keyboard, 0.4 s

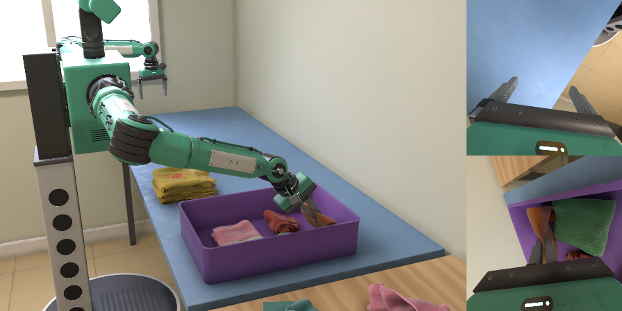R 219 629 1245, 62 75 22, -71 66 -24, 8. L -381 507 2240, 0 100 0, -84 0 -55, 110. Base. Camera 740, -1 34 94, 100 2 0

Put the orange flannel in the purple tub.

R> a11 f4 s4 x3
